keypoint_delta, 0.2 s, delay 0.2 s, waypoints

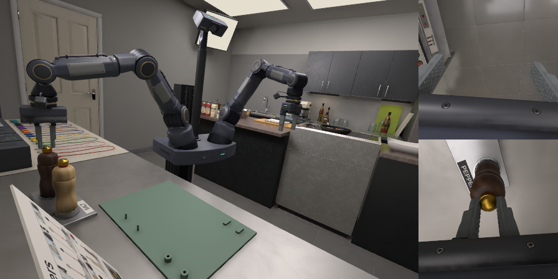R -498 235 636, -1 100 0, -78 -1 -62, 20. L 401 152 992, 0 100 0, 75 0 66, 110. Base. Camera 1291, 3 25 97, 99 -11 0

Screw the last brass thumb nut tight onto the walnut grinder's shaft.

R498503500497501496505501500 L498500499501499500501500500 B500500500
